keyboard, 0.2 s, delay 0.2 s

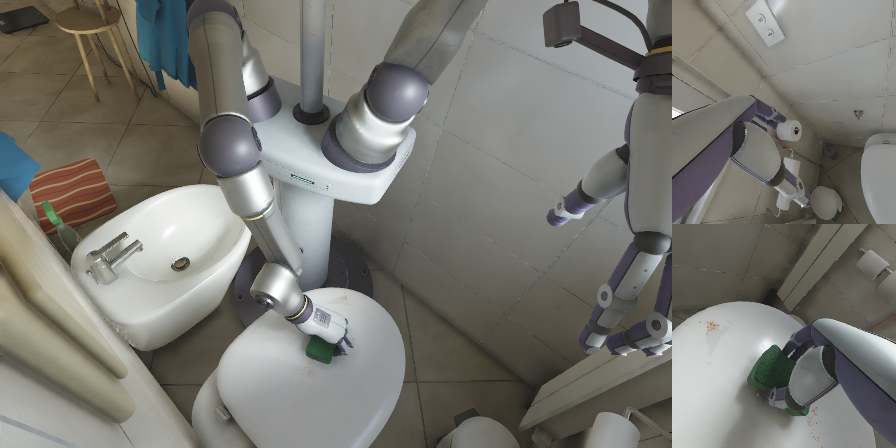R 38 912 376, 1 100 -1, 97 -1 -24, 46, tips 18 19 137, 25 82 138, 6 82 138, -14 78 134. L 233 277 182, 0 100 0, 5 0 100, 106, tips 17 12 136, 28 -115 137, 5 -116 138, -18 -116 134. Camera 1380, 5 78 63, 100 -6 0

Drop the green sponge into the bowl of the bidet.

R> a8 r28 s19 x14
